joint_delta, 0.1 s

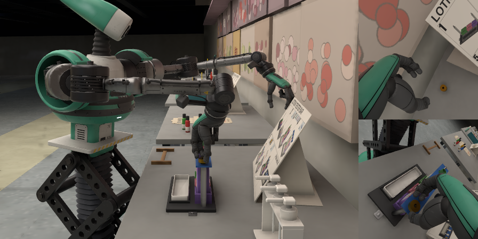R joints 99 42 -97 69 131 -97 -105, 496 -203 1007, 0 1 -100, -68 74 1, 32, tips 15 23 124, 24 70 125, 6 70 125, -10 40 66, -21 39 60. L joints 99 71 -87 76 95 -61 -8, 582 451 1064, 0 0 -100, -98 22 0, 52, tips 15 -13 124, 24 -80 125, 7 -81 125, -10 -40 66, -22 -39 60. Torso joints 284. Base. Camera 880 -1198 1297, -41 90 -17, 91 41 -1

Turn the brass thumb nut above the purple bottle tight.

R505448478450481430378492t500505500i500497500m500496500r500500499l500500500 L524502469504509506502501t500500500m500500500r500500500l500500500 B500500500
